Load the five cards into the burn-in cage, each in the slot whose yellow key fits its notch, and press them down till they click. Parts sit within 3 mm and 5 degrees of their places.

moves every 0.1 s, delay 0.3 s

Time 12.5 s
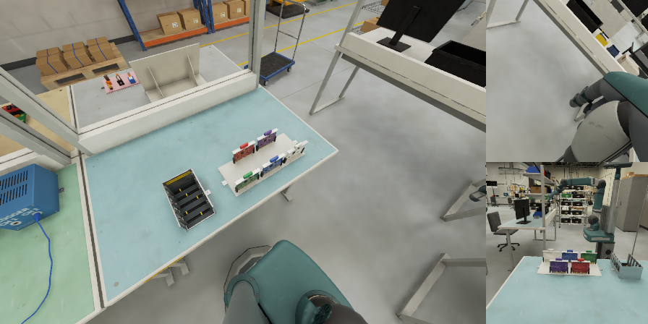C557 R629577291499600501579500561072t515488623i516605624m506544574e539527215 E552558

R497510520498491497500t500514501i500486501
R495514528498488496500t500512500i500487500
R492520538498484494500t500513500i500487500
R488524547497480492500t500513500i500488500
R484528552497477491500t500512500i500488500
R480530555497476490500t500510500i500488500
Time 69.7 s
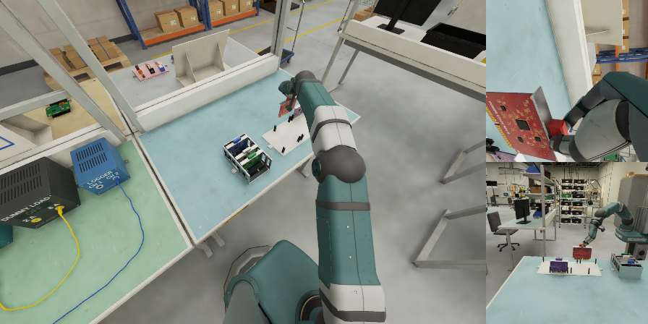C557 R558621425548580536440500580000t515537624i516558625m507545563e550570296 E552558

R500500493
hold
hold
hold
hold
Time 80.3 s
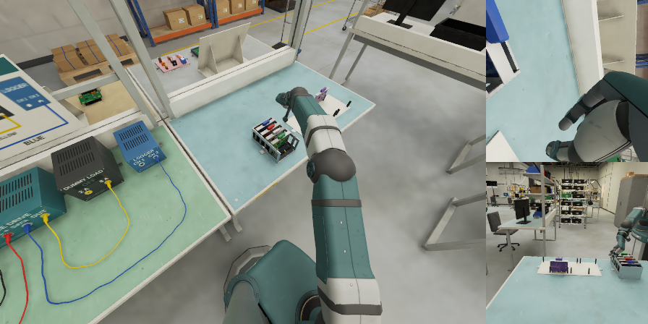C557 R558641428548580536440500580009t515530625i515564626m506543574e553582303 E552558

B571500500
B570500500
B567500500
B563500500
B558500500
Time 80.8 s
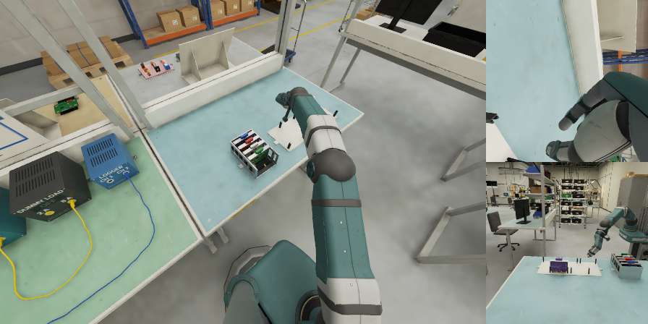C557 R558641428548580536440500580009t515530625i515564626m506543574e553582303 E552558

B552500500
B545500500
B537500500
B528500500
B518500500
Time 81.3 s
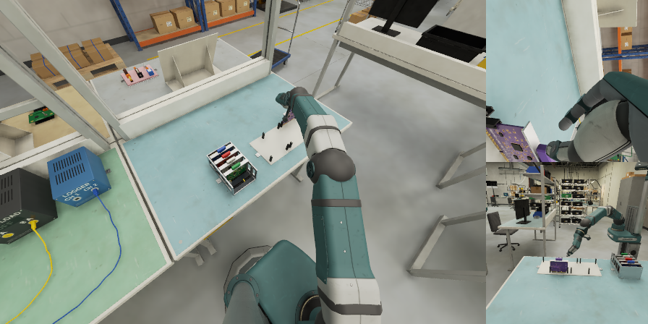C557 R558641428548580536440500580009t515530625i515564626m506543574e551582302 E552558

B509500500
hold
hold
hold
hold
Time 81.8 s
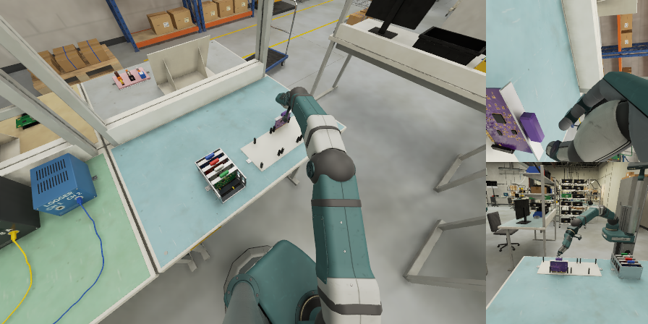C557 R558641428548580536440500580009t515530625i515564626m506543574e550582301 E552558

R499503499t500498500i500502500
R498506498
R497511498499500501500t500499500i500501500
R497515498
R498516499
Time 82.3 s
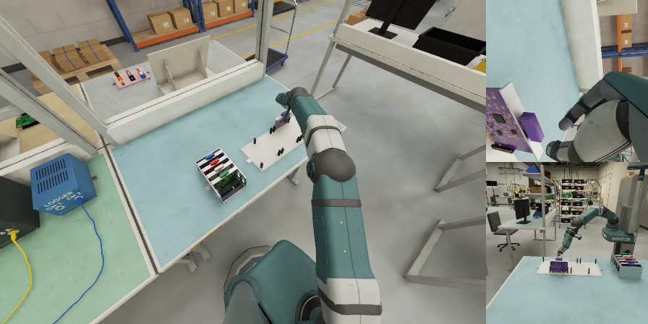C557 R557642428548580536440500580010t515529625i515564626m506543574e550582301 E552558

R499514499
R499511499
R500507500
R500503500
hold
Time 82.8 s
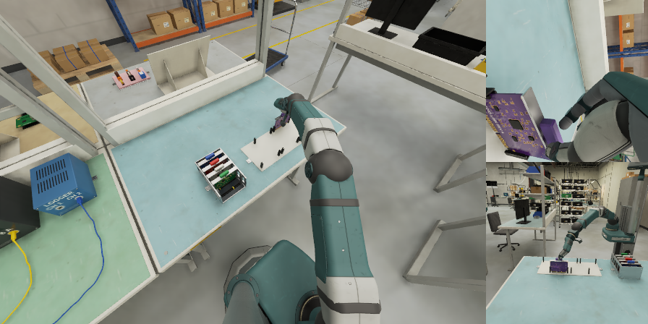C557 R556649428547581535440500580011t515528625i515565626m506543574e549584302 E552558

hold
Rt500506500i500495500
hold
Rt500506500i500494500
Rt500505500i501494500
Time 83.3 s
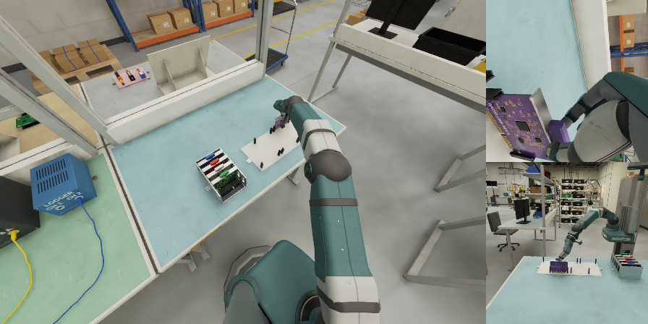C557 R556650428547581535440500580009t515530625i515564626m506543574e549585302 E552558

Rt500505500i501494500
Rt500505498i501494498
Rt501515494i502486494m500500497
Rt502524490i504477489
Rt503526489i505476489m500500497
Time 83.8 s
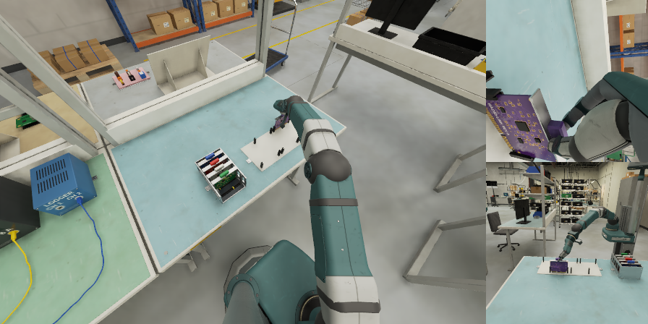C557 R556650428547581535440500580001t515535625i516558626m506543574e549584302 E552558

Ri505475488m500500497
Rm500500497
Rm500500497
Rm500500497
R500497500
R500493500m500500497
R500487500
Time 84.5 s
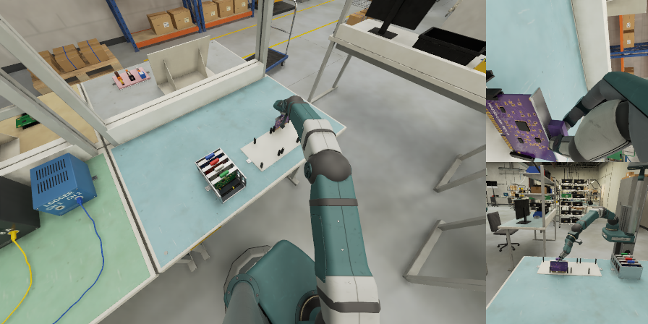C557 R556650428547581535440500580000t515536624i516557625m507544568e549585302 E552558

R501481499m500500497
R501474499
R500468500
R500461500m500501499
R500458498
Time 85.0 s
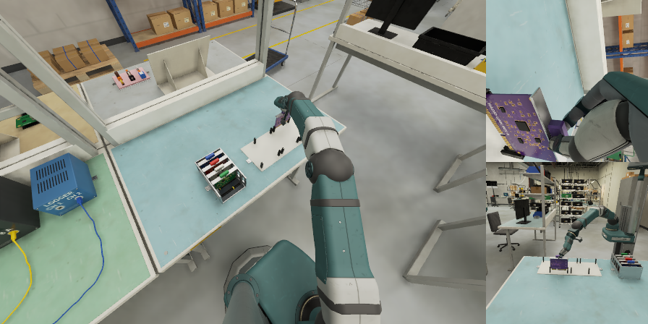C557 R556642427547581535440500580000t515536624i516557625m507544564e549581301 E552558

R501459491
R501465483
R500474473
R500483463
R500492453
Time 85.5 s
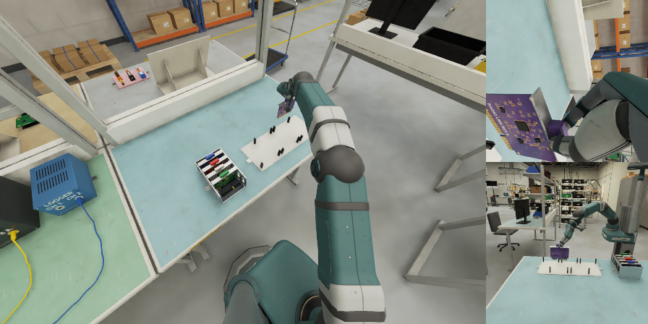C557 R556622424547581535440500580000t515537624i516557625m507545563e549571296 E552558

R500497447
R500500445
R500500448
R500500454
R501500461
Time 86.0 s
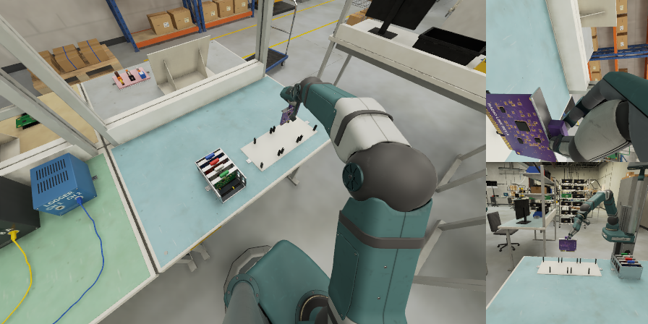C557 R556618400547580536440499580000t515537624i516557625m507545563e549546276 E552558

R501501473
R501501484
R500500493
hold
R501500499499500500500
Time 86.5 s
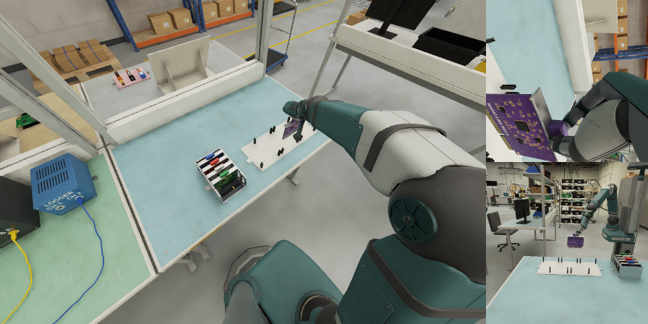C557 R555618382547580536440500580000t515537624i516557625m507545563e548537262 E552558

R501500500
hold
hold
hold
B498500500
